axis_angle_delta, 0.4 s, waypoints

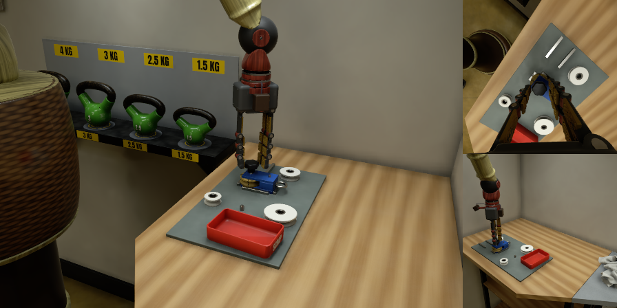R 402 -452 929, -1 0 -100, 80 -60 -1, 42. Base. Camera -324 -907 1303, 75 53 -39, 59 -81 2

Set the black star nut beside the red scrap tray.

position: 0.0 0.0 0.0; rotation: -0.01 0.00 -1.00 40.8; gripper: 0.2
base: 0.0 0.0 0.0
